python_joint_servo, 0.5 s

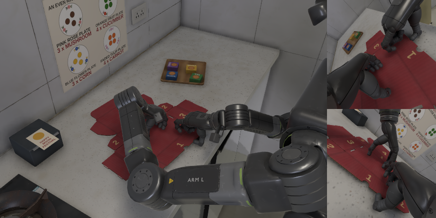R joints 19 15 -50 126 -19 -88 47, 412 -39 10, 31 1 -95, 95 5 31, 32, tips 17 14 107, 16 79 108, 6 43 75, -10 40 66, -21 39 59. L joints 63 17 -57 71 83 -76 -53, 516 6 17, 1 0 -100, 7 100 0, 64, tips 14 -7 124, 20 -86 125, 4 -86 125, -13 -87 121, -28 -89 109. Torso joints 275. Base. Camera 14 676 777, 45 -65 -62, -82 -57 0
right.servo_j([0.330, 0.264, -0.875, 2.199, -0.332, -1.528, 0.816])
right.gripper.move(0.032)
right.move_thumb(0.017, 0.014, 0.107)
right.move_index(0.016, 0.079, 0.108)
right.move_middle(0.006, 0.043, 0.075)
right.move_ring(-0.010, 0.040, 0.066)
right.move_little(-0.021, 0.039, 0.059)
left.servo_j([1.092, 0.291, -0.994, 1.241, 1.454, -1.329, -0.920])
left.gripper.move(0.064)
left.move_thumb(0.014, -0.007, 0.124)
left.move_index(0.020, -0.086, 0.125)
left.move_middle(0.004, -0.086, 0.125)
left.move_ring(-0.013, -0.087, 0.121)
left.move_little(-0.028, -0.089, 0.109)
torso.move(0.275)
base.move(0.000, 0.000, 0.000)

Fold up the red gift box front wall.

right.servo_j([0.286, 0.308, -0.926, 2.233, -0.529, -1.391, 0.891])
right.gripper.move(0.029)
right.move_thumb(0.015, 0.017, 0.106)
right.move_index(0.015, 0.079, 0.107)
left.servo_j([1.081, 0.289, -1.008, 1.228, 1.444, -1.329, -0.929])
left.gripper.move(0.063)
left.move_thumb(0.015, -0.008, 0.124)
left.move_index(0.022, -0.086, 0.125)
